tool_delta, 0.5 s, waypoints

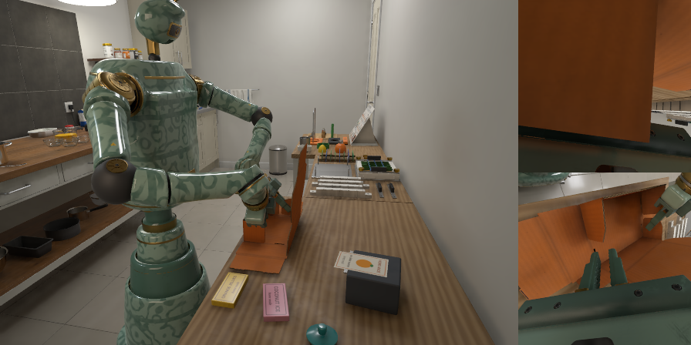R 1 397 865, 14 75 64, 17 -66 73, 15. L 94 464 1109, 70 69 -18, 23 2 97, 2. Base. Camera 500, -1 28 96, 100 3 0

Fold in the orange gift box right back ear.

R428440475482500500500 L509501509500501500499 B500500500
